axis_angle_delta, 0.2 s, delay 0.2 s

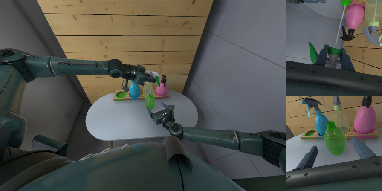R 482 43 99, 77 59 -25, 60 -80 0, 92. L 535 86 265, 54 -67 -50, 77 64 -1, 31. Base. Camera 107 21 581, 67 18 -72, 26 -97 0

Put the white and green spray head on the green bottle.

right position: 4.6 3.6 -3.3; rotation: -0.61 0.79 0.01 3.0
left position: 0.3 0.2 -5.5; rotation: -0.74 0.04 0.67 0.1; gripper: 0.1
base: 0.0 0.0 0.0
